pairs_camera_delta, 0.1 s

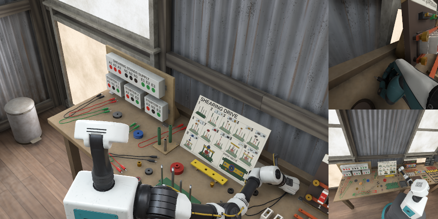R 592 367 1646, 13 43 89, 97 13 -20, 2, tips 18 34 107, 18 57 108, 7 45 64, -10 43 56, -22 41 51. Base. Camera 1271, 0 -81 -59

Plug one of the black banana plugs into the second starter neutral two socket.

position x=-20 y=+2 z=-14 rotation rx=+0.4 ry=-0.1 rz=+0.5 grip=-2 thumb thumb_x=+1 thumb_y=+10 thumb_z=-5 index index_x=+2 index_y=-9 index_z=-5 middle middle_x=-1 middle_y=-1 middle_z=+0 ring ring_x=+0 ring_y=+0 ring_z=+0 little little_x=+1 little_y=-1 little_z=+1 | base forward=+0 left=+0 turn_left=+0.0
